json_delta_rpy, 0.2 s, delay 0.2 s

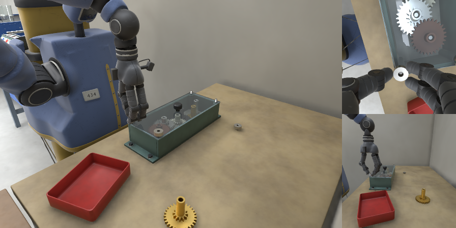R 475 -100 927, -1 0 -100, 97 -25 0, 21, tips 0 -22 176, 15 21 178, -15 22 178. Base. Camera 1000 -501 1283, -58 65 -48, 74 67 0

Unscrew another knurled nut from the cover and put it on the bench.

{"arm": {"position": {"x": 0.3, "y": 0.5, "z": -0.1}, "rotation": {"roll": 0.1, "pitch": -0.1, "yaw": -20.8}, "grip": 0.18, "index": {"index_x": 0.0, "index_y": 1.0, "index_z": 0.0}, "middle": {"middle_x": 0.0, "middle_y": 1.2, "middle_z": 0.0}}}
